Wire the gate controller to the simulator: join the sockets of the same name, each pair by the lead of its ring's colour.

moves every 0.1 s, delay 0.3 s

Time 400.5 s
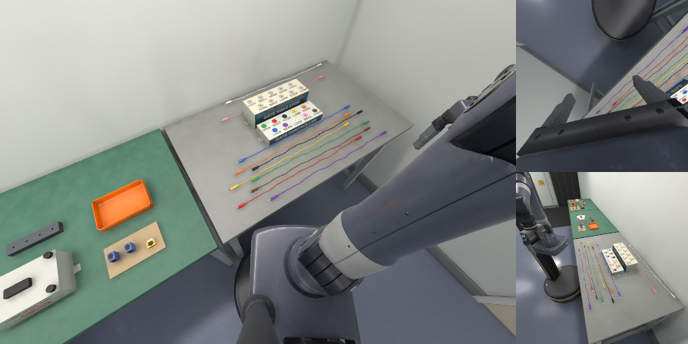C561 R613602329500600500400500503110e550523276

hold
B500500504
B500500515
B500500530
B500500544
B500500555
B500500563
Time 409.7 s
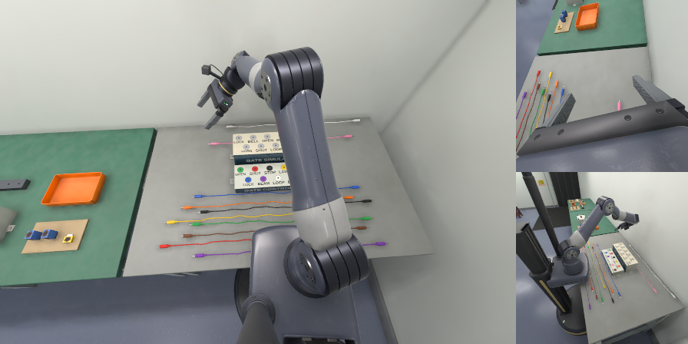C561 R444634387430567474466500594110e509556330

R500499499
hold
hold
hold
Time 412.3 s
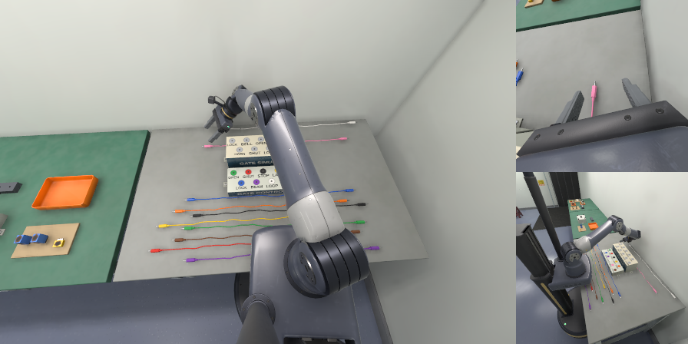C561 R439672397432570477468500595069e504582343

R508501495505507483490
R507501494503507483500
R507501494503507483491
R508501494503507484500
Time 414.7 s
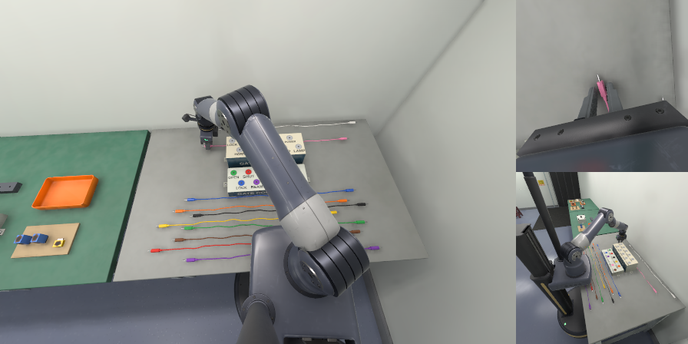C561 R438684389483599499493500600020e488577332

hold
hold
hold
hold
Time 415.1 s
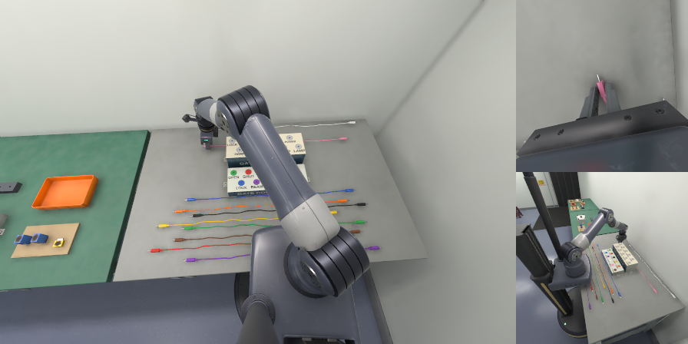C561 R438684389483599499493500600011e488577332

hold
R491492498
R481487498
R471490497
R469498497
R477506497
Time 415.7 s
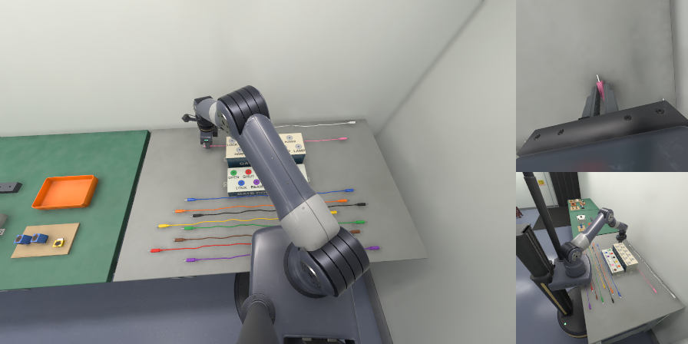C561 R435682389483599499493500600011e486577331

R488509498500500501510
R496506500
hold
hold
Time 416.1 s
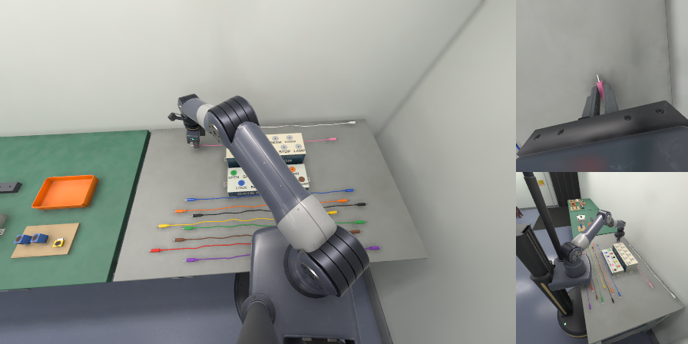C561 R425682388483599499493500600011e481583331

hold
R501499499
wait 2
R501487499500500501500
R502477499500500503500
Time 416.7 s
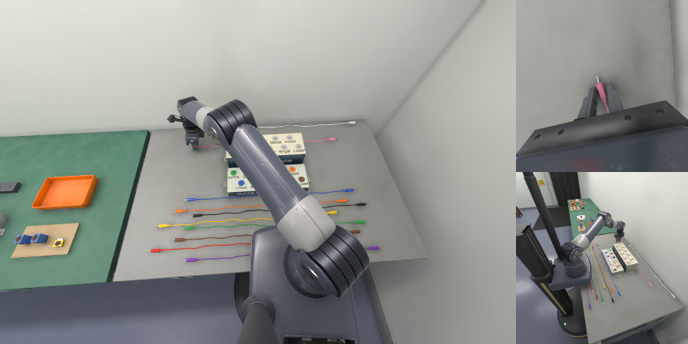C561 R424684388483598499493500600021e481585331

R504480500500500509500
R505490500499500515503
R506494501498499517500
R506494501499499517500
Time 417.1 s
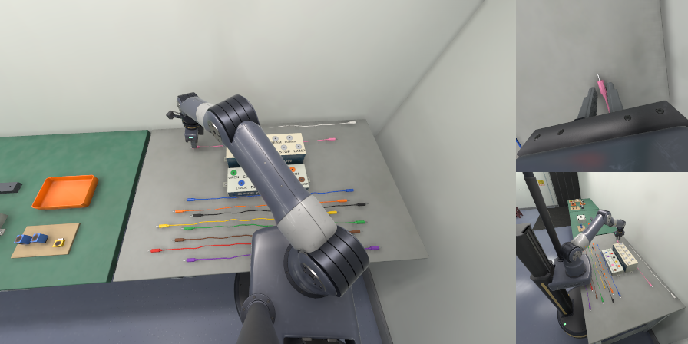C561 R424677389476597499493500600021e484578330

R506493501499500517500
R506493500499500517500
R506493501499500516500
R506494501499500515500
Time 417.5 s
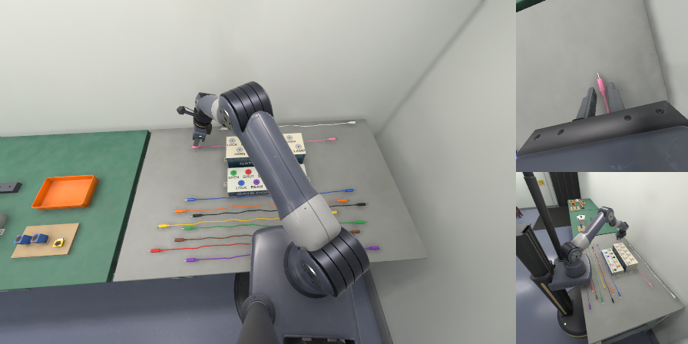C561 R426675389453588496492500600024e491573333

R505495500499500512500
R503496499499500508503
R502497499500500505500
R502498500500500503500
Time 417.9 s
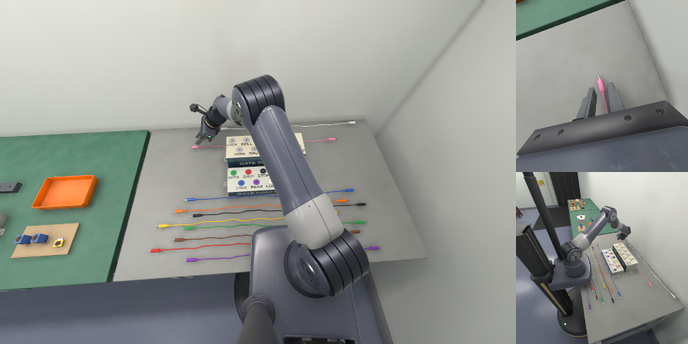C561 R428673390435576495493500600024e497572336

hold
hold
hold
R495507497500500501493
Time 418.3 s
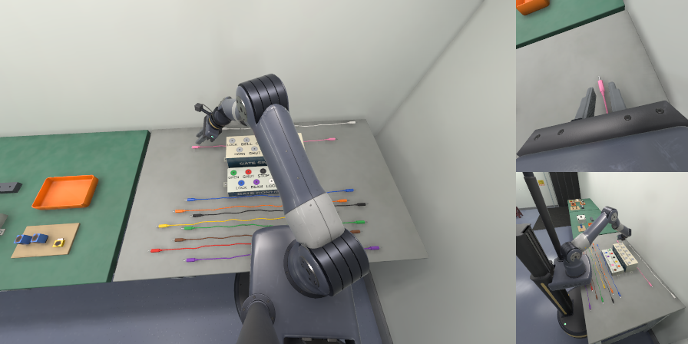C561 R429672390431572495493500600027e498572336

R490515495
R490518495
R492516497
R495514498
R497511499
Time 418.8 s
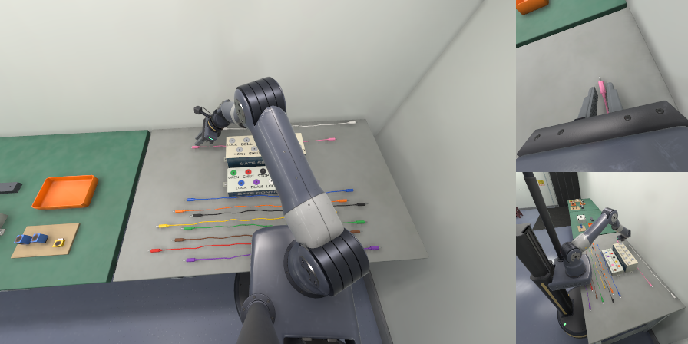C561 R426677389430572495493500600020e495577337

R499505499
hold
hold
R501499499500499500480
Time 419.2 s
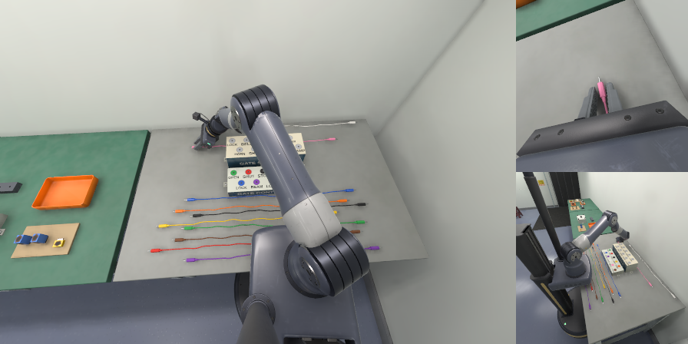C561 R424683388430572495493500600020e494581338

hold
hold
hold
hold
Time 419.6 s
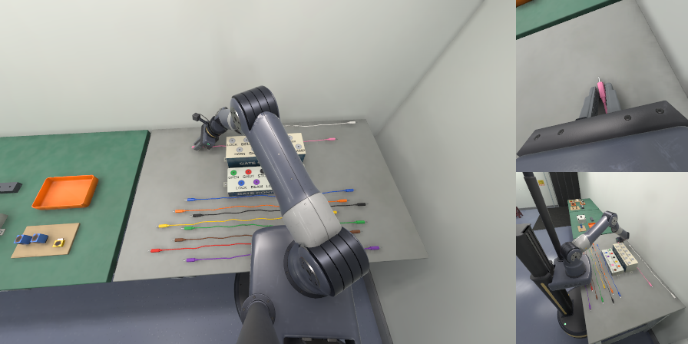C561 R424683388431572494492500600011e494581338

hold
R502485499
R503472499500500498500
R510468498501500493500
R517472496501500487500
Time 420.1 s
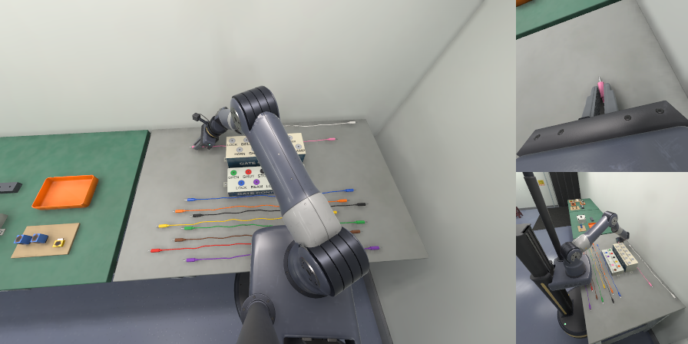C561 R424681388430572494492500600010e494579338

R523478496501500483500
R525486496502500482500
R526488496502500481500
R526488496501500481500
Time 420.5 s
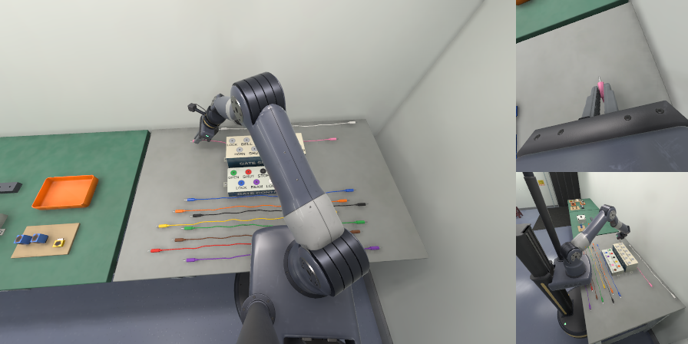C561 R429670388441580495492500600010e496570334

R526488497501499481500
R526488496502499481500
R526487496502500481500
R526487496502500481500
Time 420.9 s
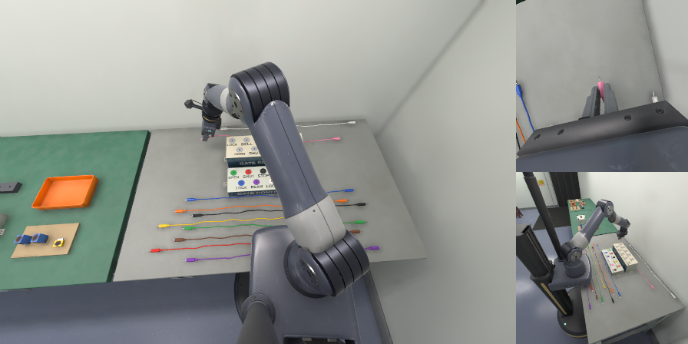C561 R441664386469595497491500600010e496560328

R526487496502500481500
R527487496501500480500
R526486496501499481500
R526486496502499481500
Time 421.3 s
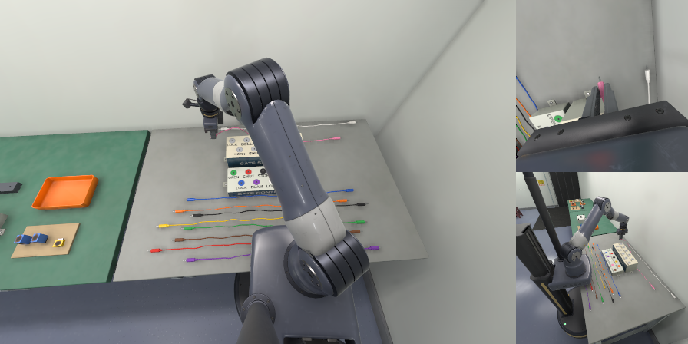C561 R452659385497600500491499600010e495557324

R526485496502500481500
R526485496502500481500
R525485496502500481500
R526484495502500481500
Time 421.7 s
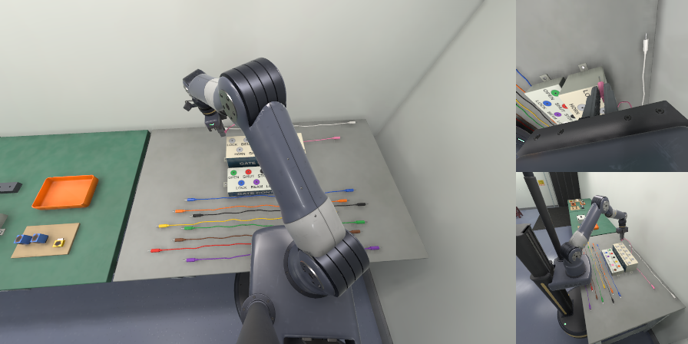C561 R462654384522597503490500599010e493556322

R526485496501500481500
R525485496501499481500
R524488496502499482500
R522492496502500484500
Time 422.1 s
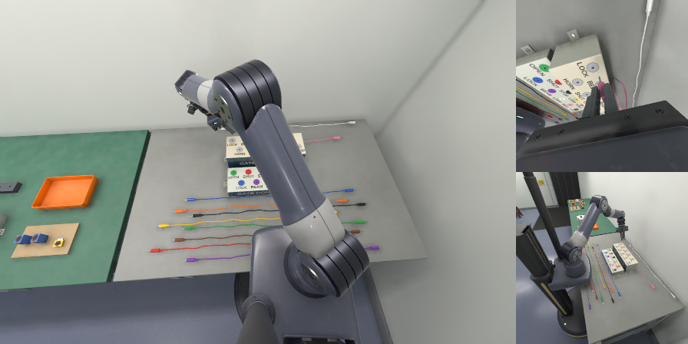C561 R473647382549587505490500599010e491556320

R515505497501500489500
R508517498501500494500
R503517499
R502510499
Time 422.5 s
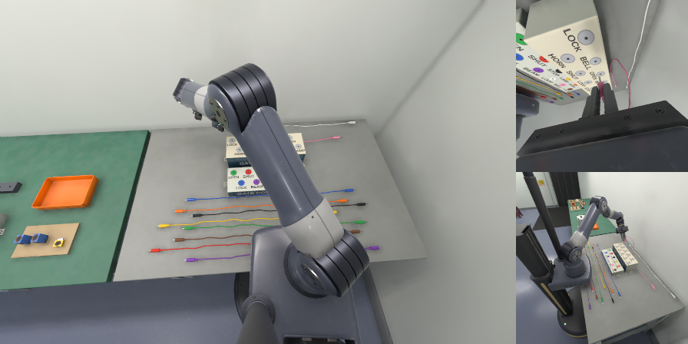C561 R483644381570571508489500599010e488558320

R501505499500500500500
R501503499
hold
hold
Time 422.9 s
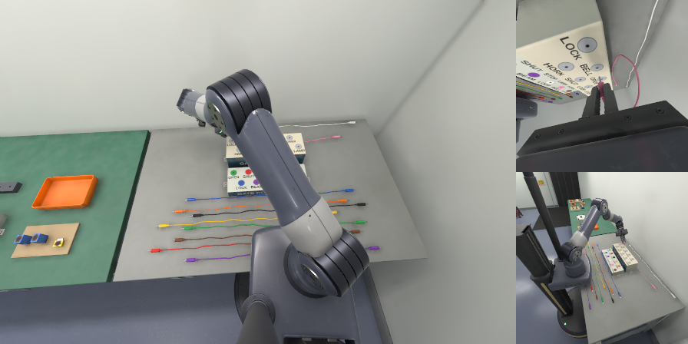C561 R484650381572569508489500599010e487561322

hold
hold
hold
R500504499
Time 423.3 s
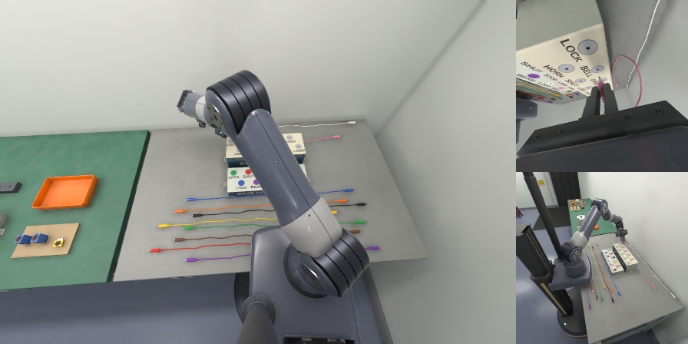C561 R484650381572569508489500599010e487562322

R500508499
R501508499
R501507499
R501506499
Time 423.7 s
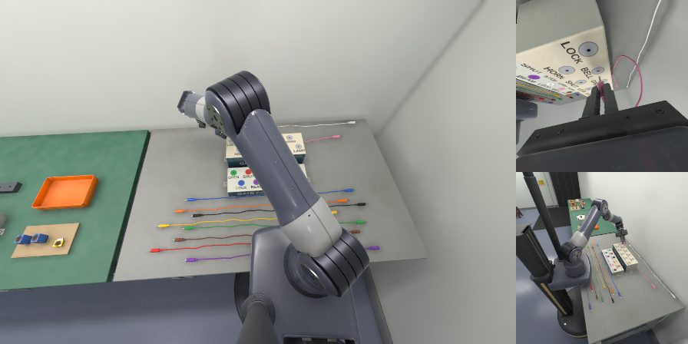C561 R484652381572569508489500599010e486563322

R501505499
hold
hold
R501501499
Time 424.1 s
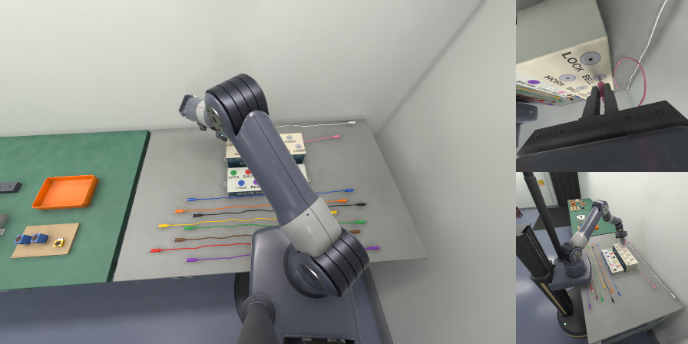C561 R484655381572569508489500599010e486564323

hold
R501502499
R501506499
R501510499
R501512499
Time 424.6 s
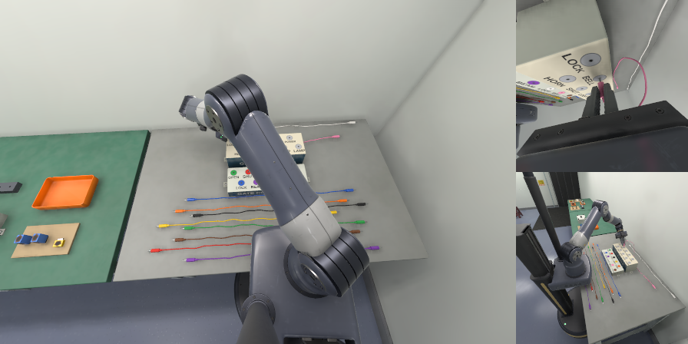C561 R484655381572569508489500599010e486564323

R501514499
hold
hold
R501507499
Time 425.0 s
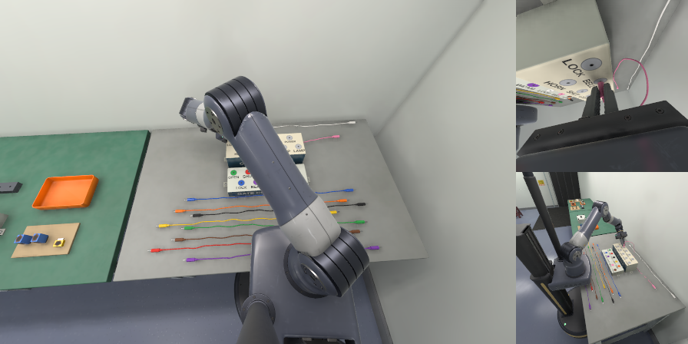C561 R484658381573568508489499599010e484566324

R501503499
R501500499
R501496499
hold
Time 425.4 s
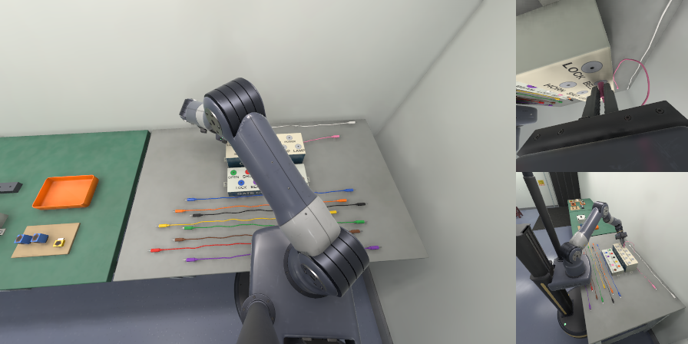C561 R484657381573568508489499599010e484566324

hold
hold
R501502499
R500508499
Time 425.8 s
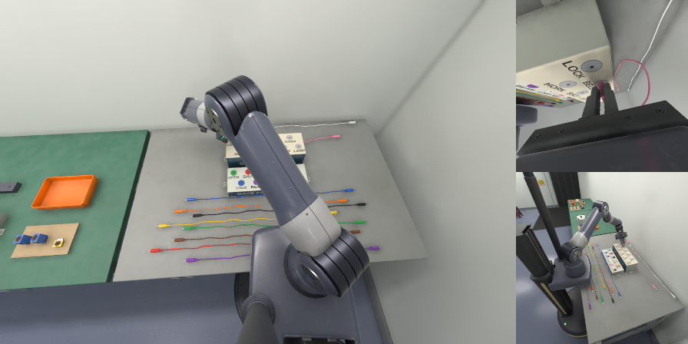C561 R484657381571570508489500599010e486565323

R500510499
R501509499
R501505499
R501501499499500502513
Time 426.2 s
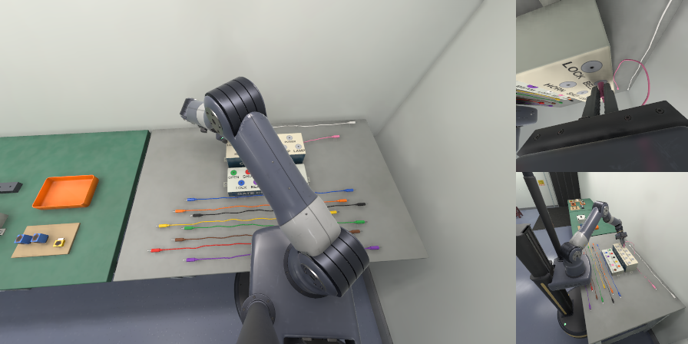C561 R484658382573568508489500599010e484567324

hold
hold
R501499499
R500496499
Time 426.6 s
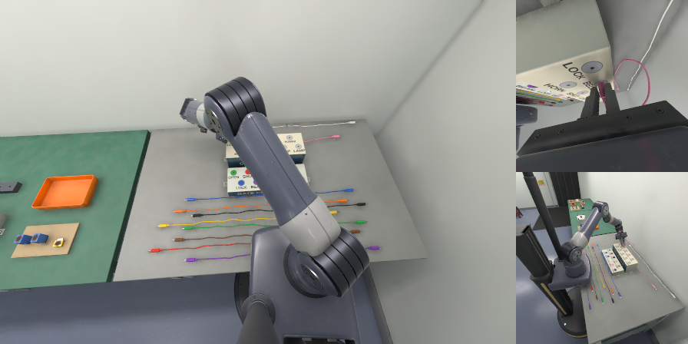C561 R484658381572569508489500599023e485566324

R497484499
R495470499
R496465499500496502500
R500467501500492504500
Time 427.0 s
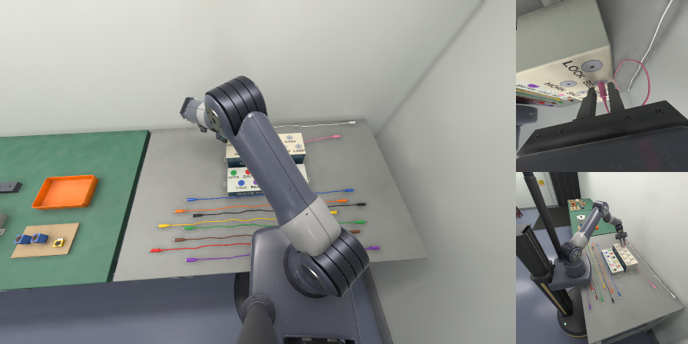C561 R484656381572569508489500599023e485565324

R508479503499488506500
R515491505498485507500
R518496505497484508500
R517496505497484508500
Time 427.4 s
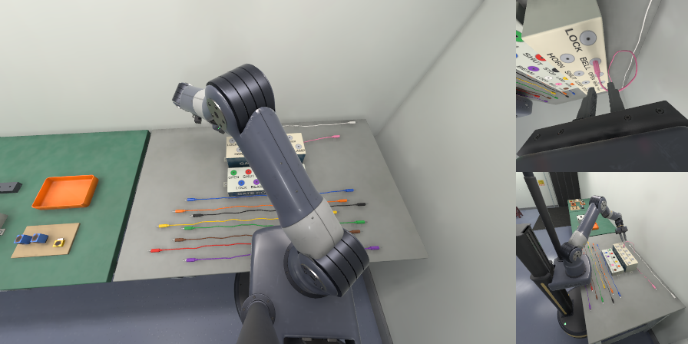C561 R483642382566574515478500597023e490554317

R517496505497483508500
R517497505496483508500
R517497504496484508500
R517497504495484507500
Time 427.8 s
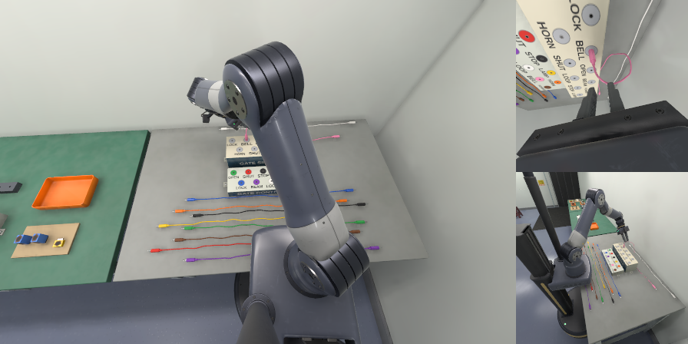C561 R489641384554581525457500590023e498546314

R516497504495484507500
R517498504494484507500
R517499503494483506500
R517499503494483505500
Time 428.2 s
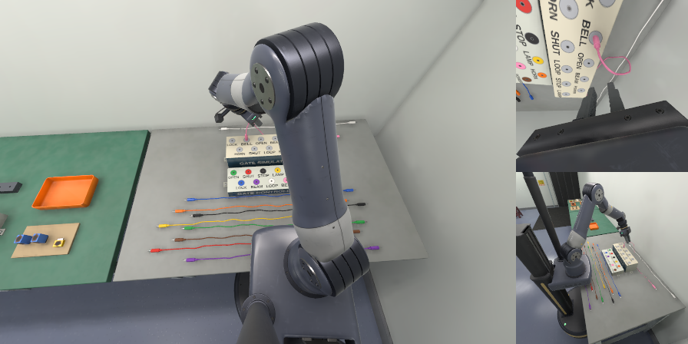C561 R496640387537588530436500577023e508538310

R517499502493484505500
R517500502492484505500
R517500502492483504500
R518499502493483504500
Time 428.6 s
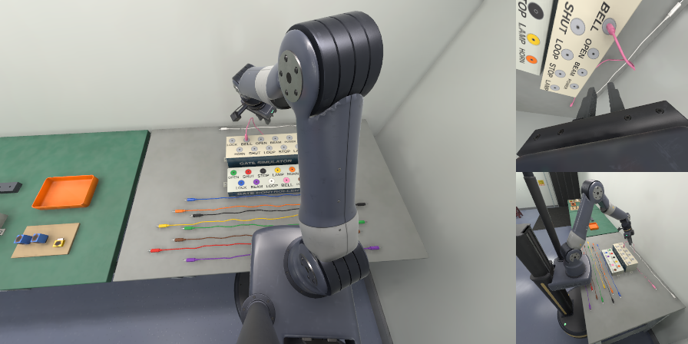C561 R503640388521593529419500558023e516534308

R518499502492483503500
R518500502492483502500
R517501501492483502500
R518500501491483502500
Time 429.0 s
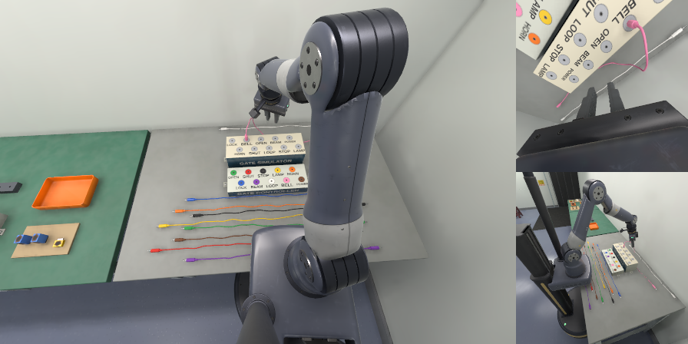C561 R512640390507598520406500533023e524534310

R519500501491484501500
R519500501492484500500
R519500500492483500500
R519499500491483500500
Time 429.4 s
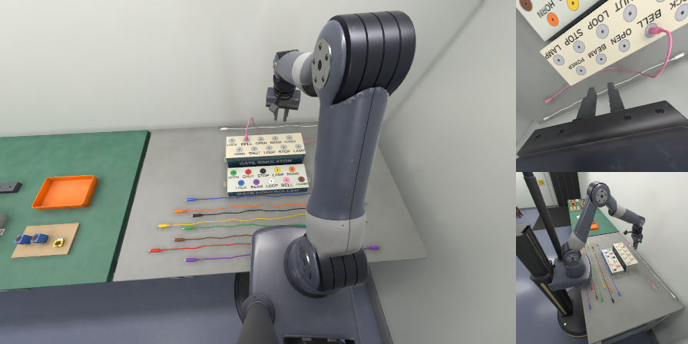C561 R518640391501600510401500512023e527536313

R520499501491484499500
R520499501492484498500
R520499501492484497500
R520499501492484497500
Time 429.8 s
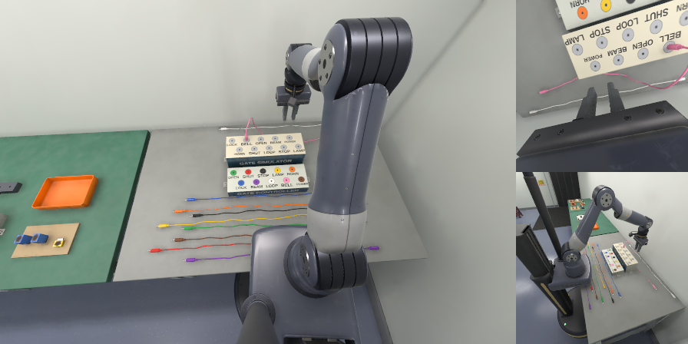C561 R527640391500600497401499486023e531539318

R520500501492484497500
R521499501492483496500
R521499502492483495500
R521499502493484495500
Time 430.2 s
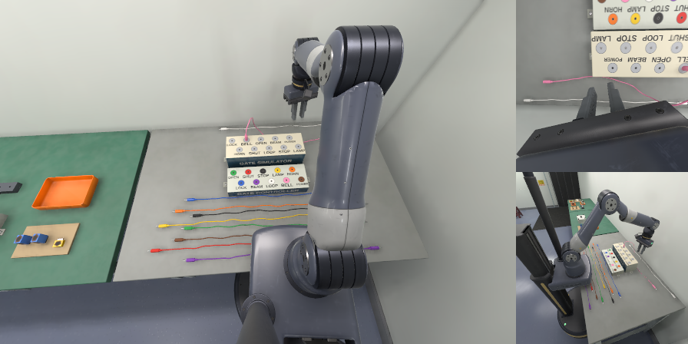C561 R536640392507598484409500459023e534545325

R522499502493484495500
R522498502493484494500
R521500502494484494500
R521502503495484494500
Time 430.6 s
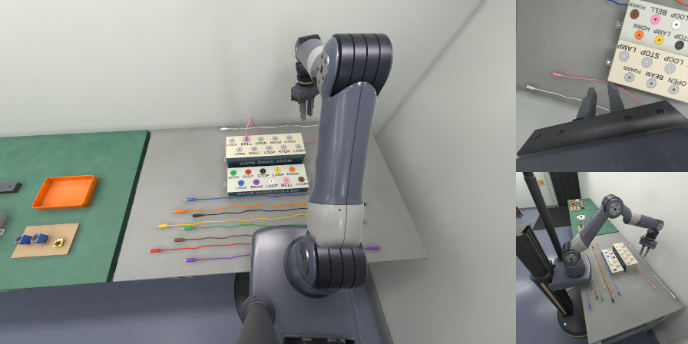C561 R544640393517596476420500440023e534548329

R522504503495483493500
R522507503495483492500
R521509503495484492500
R521511504496484492500
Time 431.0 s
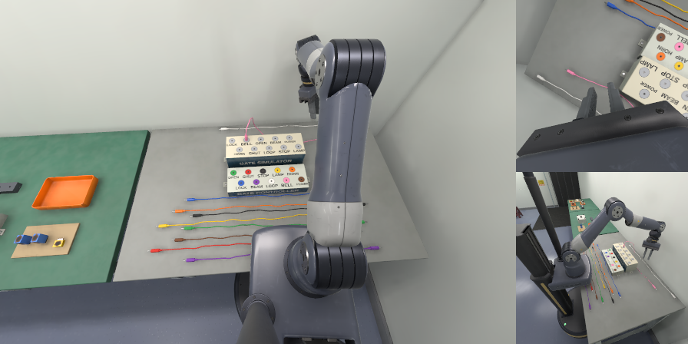C561 R555641395534590474440500420023e535553333

R522514504496483492500
R522516505497483492500
R521519505498484492500
R521521505498484491500
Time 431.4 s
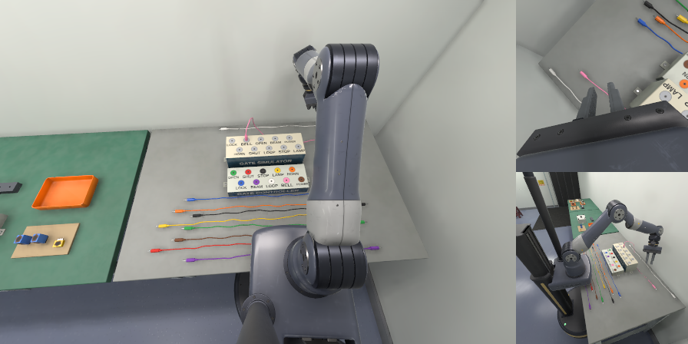C561 R563645397549584478459500409023e535555335

R521522505499483491500
R521523506499483492503
R521523506500484492500
R519523506501485492500
